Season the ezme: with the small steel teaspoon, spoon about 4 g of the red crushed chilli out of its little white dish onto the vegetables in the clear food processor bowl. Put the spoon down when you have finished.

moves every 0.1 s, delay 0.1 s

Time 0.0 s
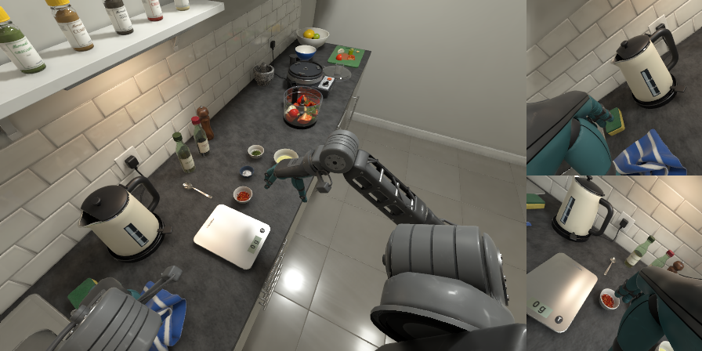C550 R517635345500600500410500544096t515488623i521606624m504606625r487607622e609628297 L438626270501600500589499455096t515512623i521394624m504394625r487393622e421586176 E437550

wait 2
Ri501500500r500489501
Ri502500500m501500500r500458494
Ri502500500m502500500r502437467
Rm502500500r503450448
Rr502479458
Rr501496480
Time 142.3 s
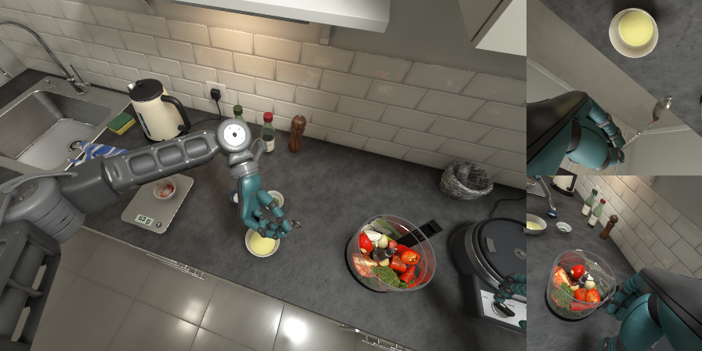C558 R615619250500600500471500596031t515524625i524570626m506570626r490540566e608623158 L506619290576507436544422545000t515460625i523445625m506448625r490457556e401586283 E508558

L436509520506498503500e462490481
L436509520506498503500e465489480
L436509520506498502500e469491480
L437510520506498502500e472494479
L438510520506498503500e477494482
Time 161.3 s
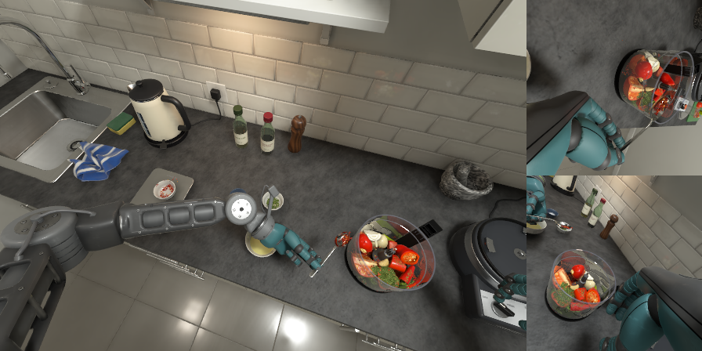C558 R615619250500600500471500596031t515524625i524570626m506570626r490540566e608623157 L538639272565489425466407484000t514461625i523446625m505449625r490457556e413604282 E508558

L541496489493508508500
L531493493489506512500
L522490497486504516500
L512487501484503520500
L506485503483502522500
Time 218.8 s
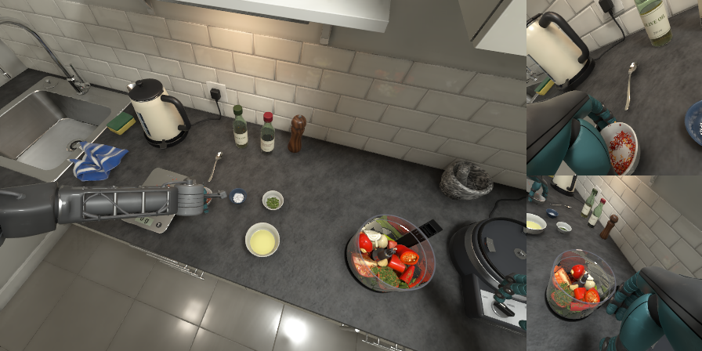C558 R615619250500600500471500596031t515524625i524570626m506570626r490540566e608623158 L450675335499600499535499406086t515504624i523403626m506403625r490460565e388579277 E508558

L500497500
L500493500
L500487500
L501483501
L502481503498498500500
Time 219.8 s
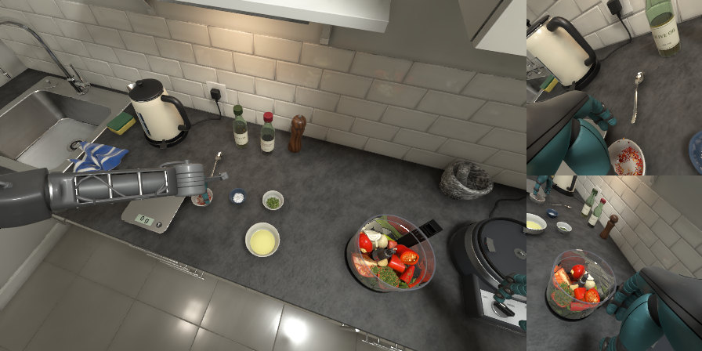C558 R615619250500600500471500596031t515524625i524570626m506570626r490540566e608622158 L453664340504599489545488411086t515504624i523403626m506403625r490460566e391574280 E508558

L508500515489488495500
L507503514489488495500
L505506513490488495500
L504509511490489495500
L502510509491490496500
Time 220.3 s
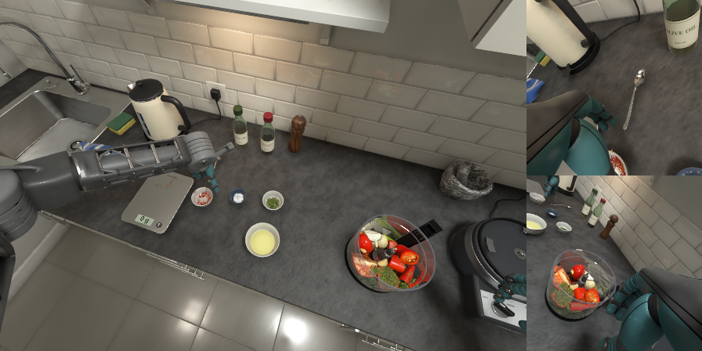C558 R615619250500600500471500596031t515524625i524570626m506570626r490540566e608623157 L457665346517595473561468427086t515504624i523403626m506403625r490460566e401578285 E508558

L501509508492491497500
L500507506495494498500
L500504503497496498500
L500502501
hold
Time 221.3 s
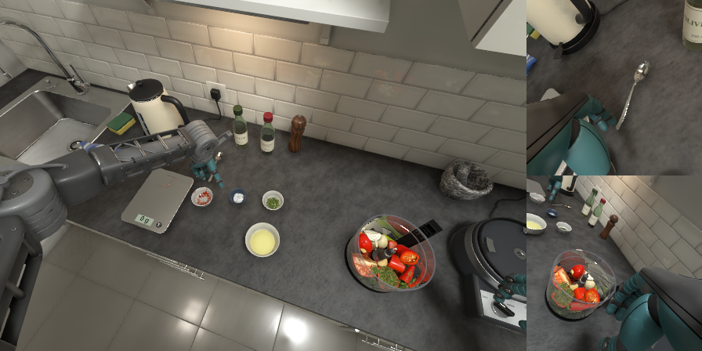C558 R615619250500600500471500596031t515524625i524570626m506570626r490540566e608623158 L458668349525590465567458439086t515504624i523403626m506403625r490460566e406581286 E508558

hold
hold
hold
hold
hold
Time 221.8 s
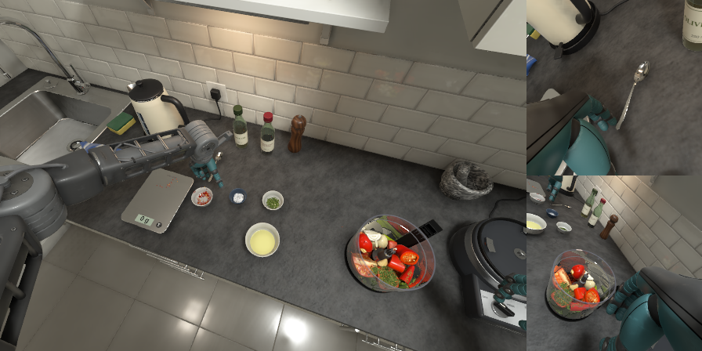C558 R615619250500600500471500596031t515524625i524570626m506570626r490540566e608623158 L458668349525590465567458439086t515504624i523403626m506403625r490460566e406581286 E508558

hold
hold
hold
hold
hold
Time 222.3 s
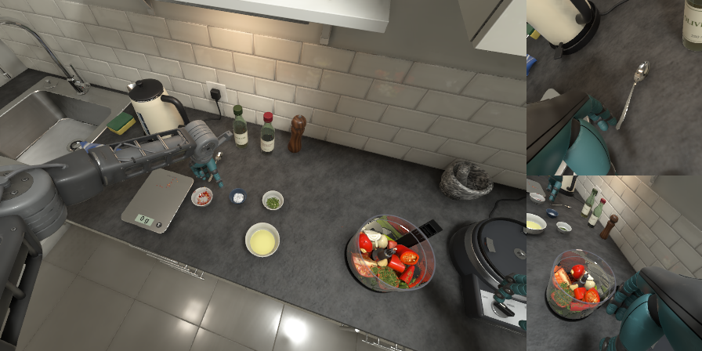C558 R615619250500600500471500596031t515524625i524570626m506570626r490540566e608623158 L458668349525590465567458439086t515504624i523403626m506403625r490460566e406581286 E508558

hold
hold
hold
hold
hold
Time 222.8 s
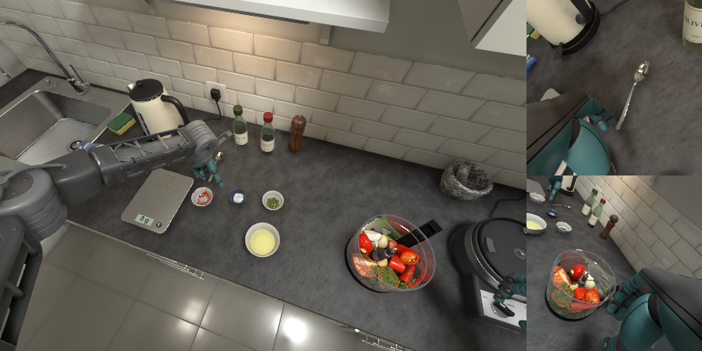C558 R615619250500600500471500596031t515524625i524570626m506570626r490540566e608623158 L458668349525590465567458439086t515504624i523403626m506403625r490460566e406581286 E508558

hold
hold
hold
hold
hold
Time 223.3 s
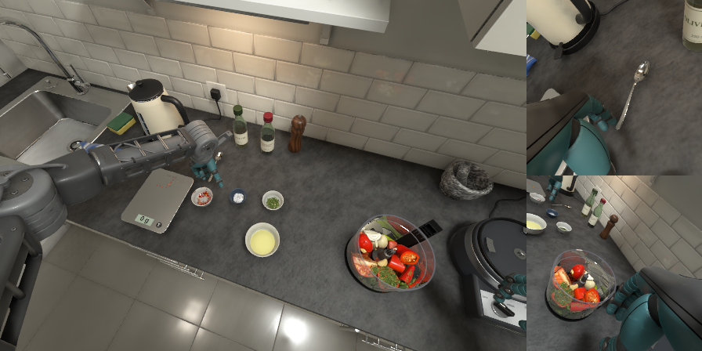C558 R615619250500600500471500596031t515524625i524570626m506570626r490540566e608623158 L458668349525590465567458439086t515504624i523403626m506403625r490460566e406581286 E508558

hold
hold
hold
hold
hold
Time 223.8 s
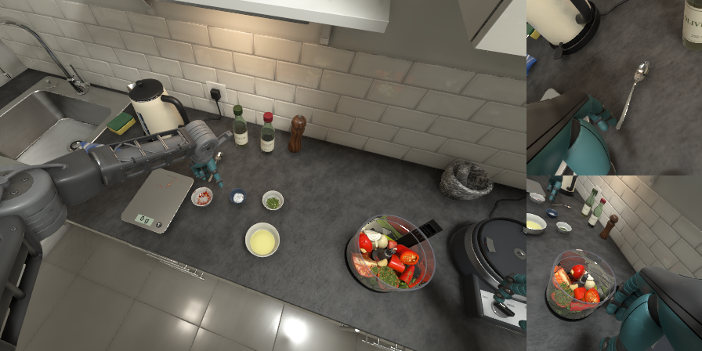C558 R615619250500600500471500596031t515524625i524570626m506570626r490540566e608623158 L458668349525590465567458439086t515504624i523403626m506403625r490460566e406581286 E508558

hold
hold
hold
hold
hold
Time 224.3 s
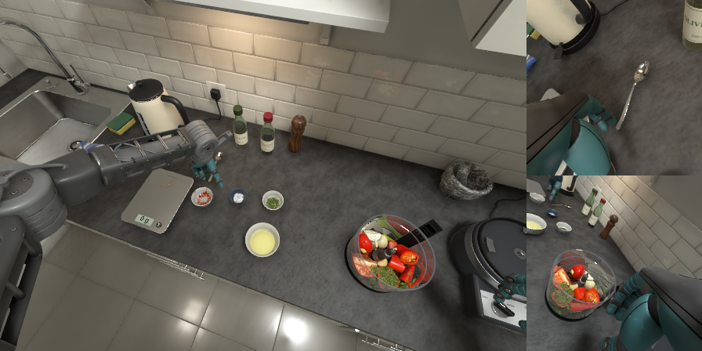C558 R615619250500600500471500596031t515524625i524570626m506570626r490540566e608623158 L458668349525590465567458439086t515504624i523403626m506403625r490460566e406581286 E508558

hold
hold
hold
hold
hold
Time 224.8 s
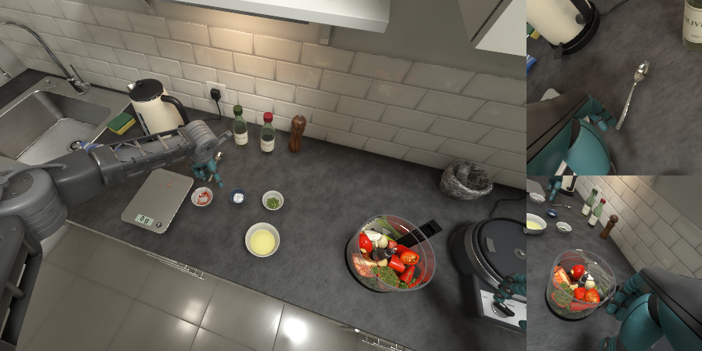C558 R615619250500600500471500596031t515524625i524570626m506570626r490540566e608623158 L458668349525590465567458439086t515504624i523403626m506403625r490460566e406581286 E508558

hold
hold
hold
hold
hold
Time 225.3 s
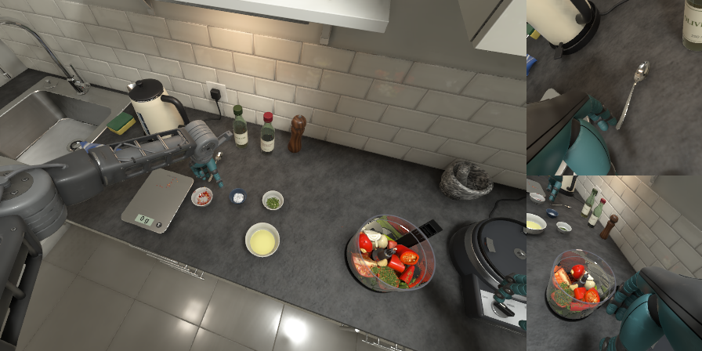C558 R615619250500600500471500596031t515524625i524570626m506570626r490540566e608623158 L458668349525590465567458439086t515504624i523403626m506403625r490460566e406581286 E508558

hold
hold
hold
hold
hold
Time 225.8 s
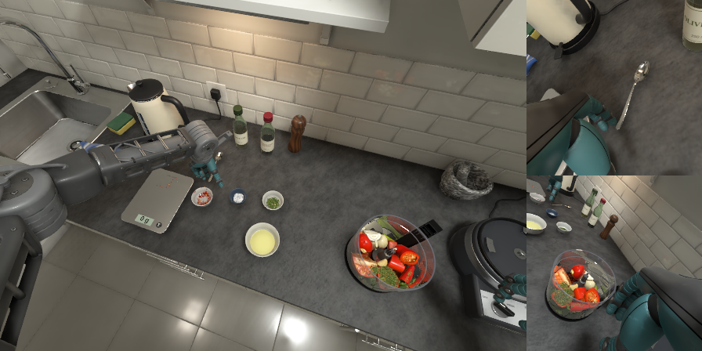C558 R615619250500600500471500596031t515524625i524570626m506570626r490540566e608623158 L458668349525590465567458439086t515504624i523403626m506403625r490460566e406581286 E508558

hold
hold
hold
hold
hold
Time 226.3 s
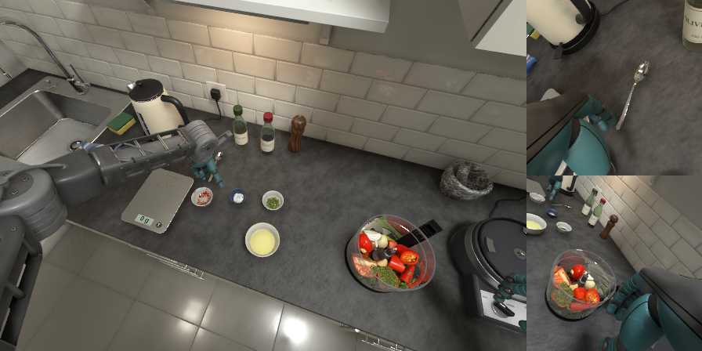C558 R615619250500600500471500596031t515524625i524570626m506570626r490540566e608623158 L458668349525590465567458439086t515504624i523403626m506403625r490460566e406581286 E508558

hold
hold
hold
hold
hold
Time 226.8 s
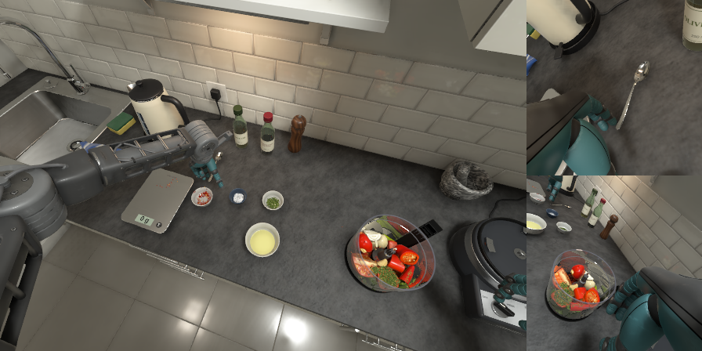C558 R615619250500600500471500596031t515524625i524570626m506570626r490540566e608623158 L458668349525590465567458439086t515504624i523403626m506403625r490460566e406581286 E508558

hold
hold
hold
hold
hold
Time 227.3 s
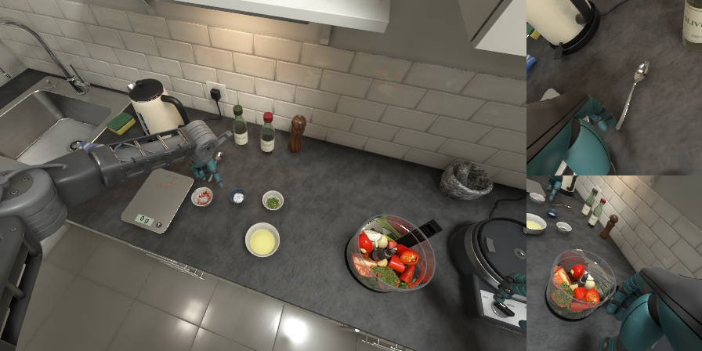C558 R615619250500600500471500596031t515524625i524570626m506570626r490540566e608623158 L458668349525590465567458439086t515504624i523403626m506403625r490460566e406581286 E508558

hold
hold
hold
hold
hold
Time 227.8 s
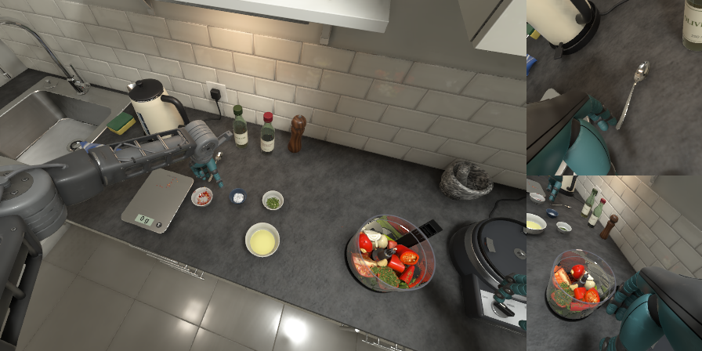C558 R615619250500600500471500596031t515524625i524570626m506570626r490540566e608623158 L458668349525590465567458439086t515504624i523403626m506403625r490460566e406581286 E508558

hold
hold
hold
hold
hold
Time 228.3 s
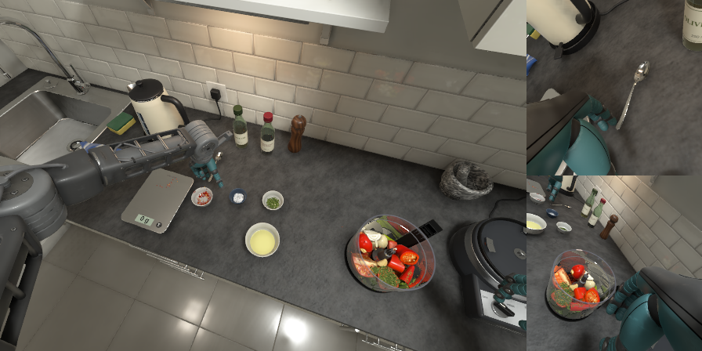C558 R615619250500600500471500596031t515524625i524570626m506570626r490540566e608623158 L458668349525590465567458439086t515504624i523403626m506403625r490460566e406581286 E508558

hold
hold
hold
hold
hold
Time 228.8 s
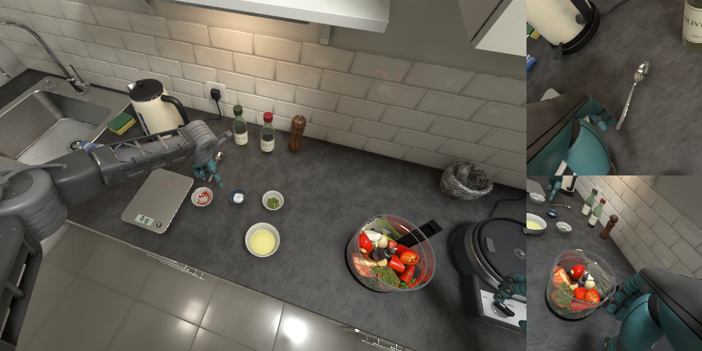C558 R615619250500600500471500596031t515524625i524570626m506570626r490540566e608623158 L458668349525590465567458439086t515504624i523403626m506403625r490460566e406581286 E508558

hold
hold
hold
L501502500
L502504499
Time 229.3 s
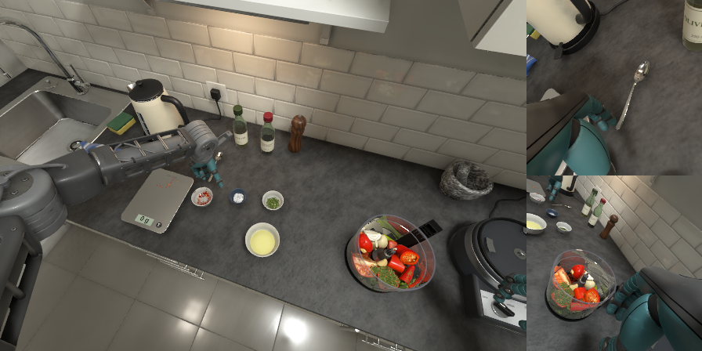C558 R615619250500600500471500596031t515524625i524570626m506570626r490540566e608623158 L458669349525590465567458439086t515504624i523403626m506403625r490460566e406581286 E508558

L503506499
L502506499
L501506499
L500505500
L500504500
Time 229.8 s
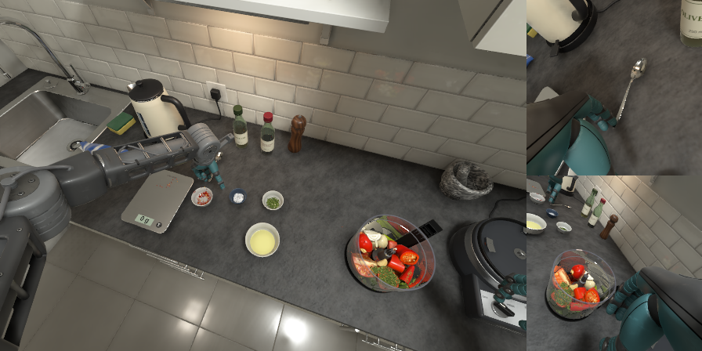C558 R615619250500600500471500596031t515524625i524570626m506570626r490540566e608623158 L459671349525590465567458439086t515504624i523403626m506403625r490460566e407583287 E508558

L500503500
hold
hold
L500502499i501499500
hold
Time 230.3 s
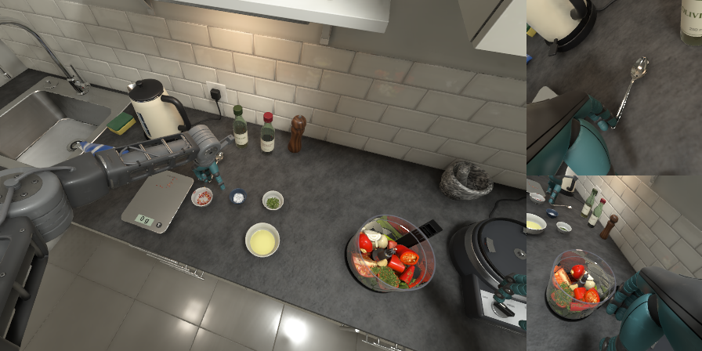C558 R615619250500600500471500596031t515524625i524570626m506570626r490540566e608623157 L459672349525590465567458439086t515504624i523404626m506403625r490460566e407583286 E508558

hold
Li501498499
hold
hold
L500500499i501497500
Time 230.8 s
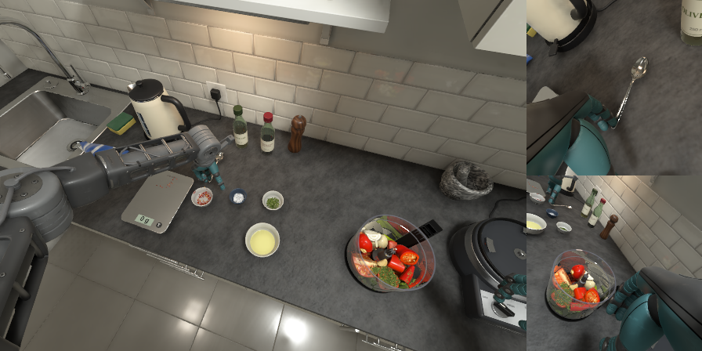C558 R615619250500600500471500596031t515524625i524570626m506570626r490540566e608623157 L459672349525590465567458439086t515504624i523404625m506403625r490460566e407583286 E508558

L500499499
L500497500
L500495500
L500490500i500501500e500492502
L500485500
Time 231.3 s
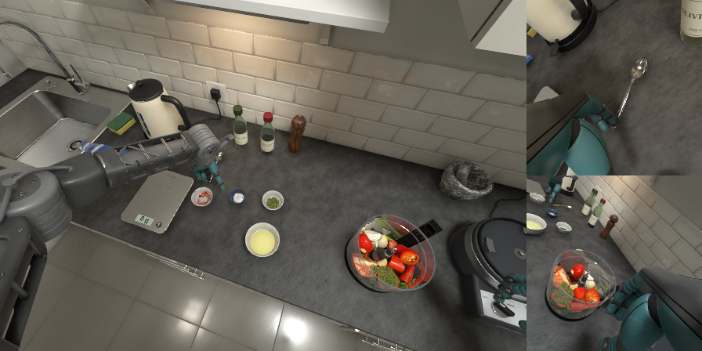C558 R615619250500600500471500596031t515524625i524570626m506570626r490540566e608622158 L459671349525590465567458439087t515504624i524401625m506403625r490460566e406581287 E508558

L497480499
L494476497501501500500i499501500
L486473494502503501500
L478472491503506501500
L468472486504508502500
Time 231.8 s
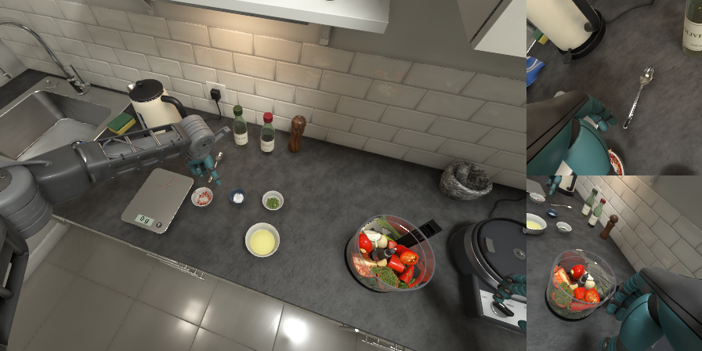C558 R615619250500600500471500596031t515524625i524570626m506570626r490540566e608623157 L455659347523591466565460436086t515504624i523403625m506403625r490460566e397575283 E508558

L461471482505509502500
Re501500500 L457470480506510502500e455482467
L455470480506511502500
L455470480506511502500
L455471480506510502500
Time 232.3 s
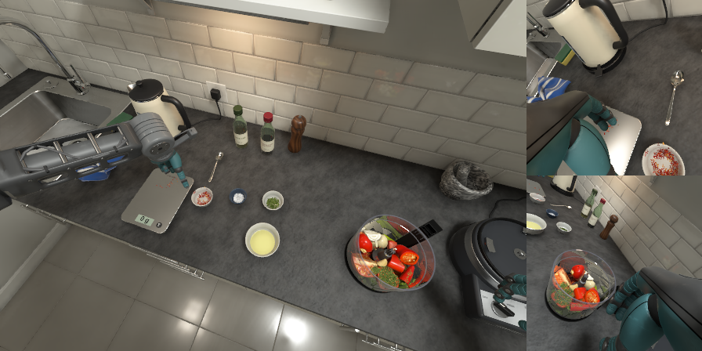C558 R615619250500600500471500596031t515524625i524570626m506570626r490540566e608623157 L436645339516595473555469423086t515504624i523403625m506403625r490460566e379568270 E508558

L461475482505509502500
L467479485504508502500
L477485490503506502500
L485490494502503501500
L493496497
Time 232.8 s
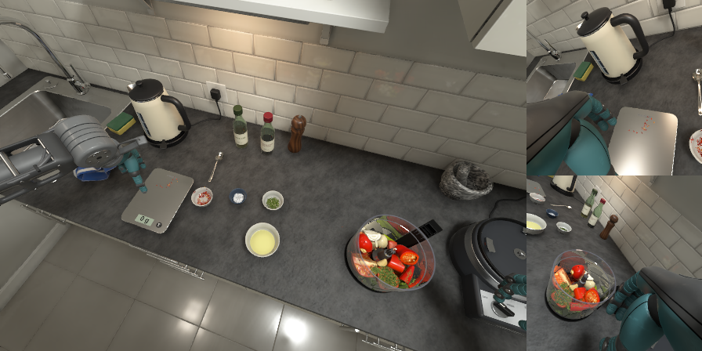C558 R615619250500600500471500596031t515524625i524570626m506570626r490540566e608622157 L416632331508598480543479412086t515504624i523403625m506403625r490460566e362567249 E508558

hold
hold
hold
hold
hold
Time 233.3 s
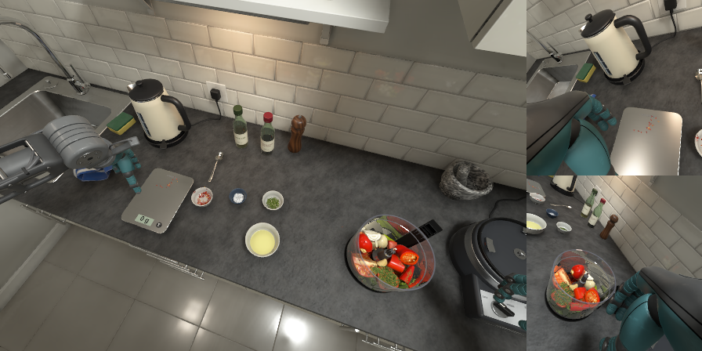C558 R615619250500600500471500596031t515524625i524570626m506570626r490540566e608622157 L415632331508598480543479412086t515504624i523403625m506403625r490460566e362567248 E508558

hold
L500500500500501500500
hold
L500500499500500500500
hold
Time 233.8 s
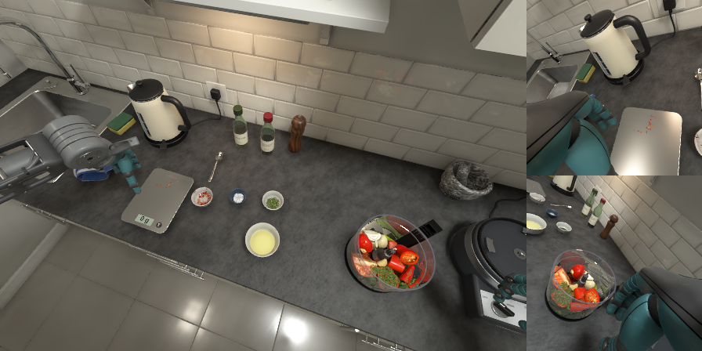C558 R615619250500600500471500596031t515524625i524570626m506570626r490540566e608622157 L415632331508598480542478412086t515504624i523403625m506403625r490460566e362567248 E508558

L500500500
hold
hold
hold
hold
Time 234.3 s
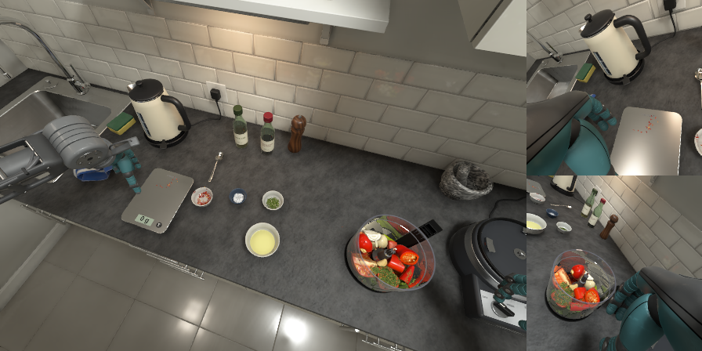C558 R615619250500600500471500596031t515524625i524570626m506570626r490540566e608622157 L415632330508598480542478412086t515504624i523403625m506403625r490460566e362567248 E508558

hold
hold
hold
hold
hold
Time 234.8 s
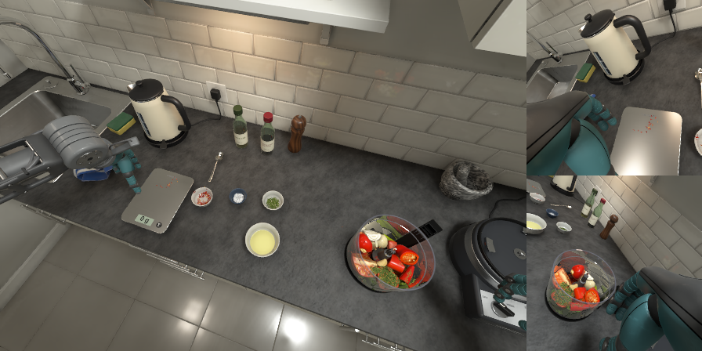C558 R615619250500600500471500596031t515524625i524570626m506570626r490540566e608622157 L415632330508598480542478412086t515504624i523403625m506403625r490460566e362567248 E508558

hold
hold
hold
hold
hold
